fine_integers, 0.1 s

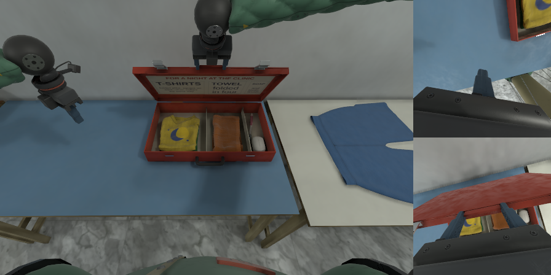R 719 -12 370, 51 0 -86, 0 -100 0, 80. L 562 424 271, 0 0 -100, -50 -86 0, 0. Base. Head 0 50. Camera 139 5 687, 64 0 -77, 0 -100 0
71933,-1159,37046,-30271,-9,-8383,7999,56182,42405,27102,30321,-8182,-55,0,0,0,0,-8,8710

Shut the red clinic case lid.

69051,-1243,35002,-30248,-14,-8503,7185,56193,42414,27109,30323,-8183,-55,0,0,-12,-2,-10,8708
